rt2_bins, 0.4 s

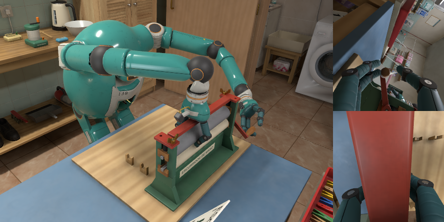R 666 -208 157, -1 0 -100, -100 0 1, 22, tips 0 -19 143, 12 21 146, -12 21 147. L 742 99 84, 65 -75 -12, 38 18 91, 33, tips 0 26 146, 12 -25 147, -12 -23 147. Base. Camera 1033 -766 671, -55 65 -53, 75 66 3

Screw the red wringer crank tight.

0 128 128 131 128 128 128 147 128 110 130 128 142 129 128 142 128 123 145 124 129 153 128 200 128 128 128 128 128 128 128 126 128 128 128 128
